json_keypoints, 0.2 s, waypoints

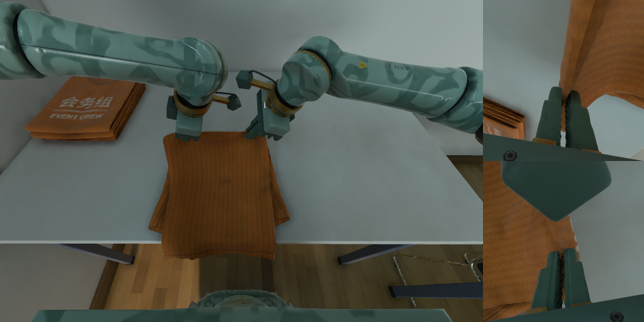R 516 -25 137, 21 42 -88, 97 1 23, 5. L 511 138 136, 21 35 -91, -97 0 -22, 6. Base. Head 0 54. Camera 184 0 480, 58 0 -81, 0 -100 0
{"right": {"points": [490.8, -75.4, 242.5, 503.5, -25.0, 133.6, 527.7, -24.8, 139.4]}, "left": {"points": [486.0, 95.8, 245.8, 498.0, 138.4, 133.5, 523.9, 138.4, 139.4]}, "base": [0.0, 0.0, 0.000], "head": [-0.002, 0.951]}

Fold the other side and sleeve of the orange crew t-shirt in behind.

{"right": {"points": [509.6, -75.4, 226.9, 520.8, -25.0, 117.9, 544.2, -24.8, 123.0]}, "left": {"points": [504.8, 95.6, 230.5, 514.7, 138.2, 117.9, 541.3, 138.2, 123.5]}, "base": [0.2, -0.1, 0.000], "head": [-0.001, 0.950]}
